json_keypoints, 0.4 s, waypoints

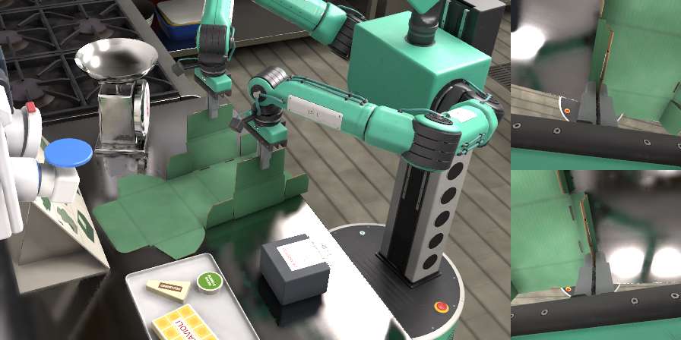R 588 -163 142, 0 0 -100, 0 -100 0, 2. L 586 81 141, 0 0 -100, 0 -100 0, 2. Base. Camera 1345 1169 1115, -45 -66 -60, -85 53 5
{"right": {"points": [587.9, -163.3, 261.9, 588.1, -152.2, 142.0, 588.2, -174.0, 141.9]}, "left": {"points": [586.5, 81.3, 260.6, 586.3, 70.1, 140.6, 586.2, 92.2, 140.6]}, "base": [0.0, 0.0, 0.000]}

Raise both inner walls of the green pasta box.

{"right": {"points": [587.9, -196.4, 250.7, 588.2, -173.0, 130.8, 588.4, -218.4, 130.6]}, "left": {"points": [586.1, 114.4, 250.3, 585.9, 89.5, 130.3, 585.3, 138.9, 130.3]}, "base": [0.0, 0.1, 0.000]}
